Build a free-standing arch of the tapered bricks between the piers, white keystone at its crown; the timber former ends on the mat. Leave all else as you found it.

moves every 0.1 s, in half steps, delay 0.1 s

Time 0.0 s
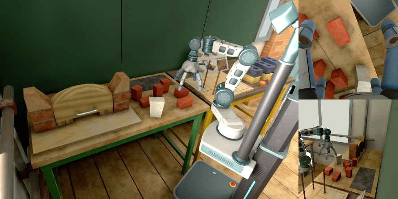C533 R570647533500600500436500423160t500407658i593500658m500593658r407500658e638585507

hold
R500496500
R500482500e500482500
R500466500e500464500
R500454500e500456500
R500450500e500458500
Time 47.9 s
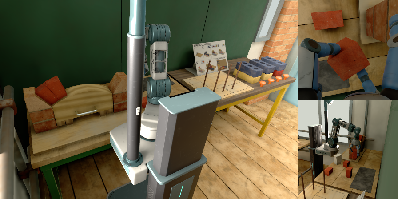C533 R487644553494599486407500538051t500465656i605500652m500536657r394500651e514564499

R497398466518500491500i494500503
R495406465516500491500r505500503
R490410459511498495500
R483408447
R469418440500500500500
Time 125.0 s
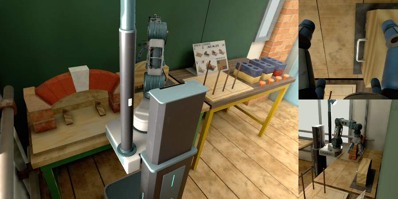C533 R509633580500600500526500596160t500406657i594500657m500593658r406500657e512563508

done
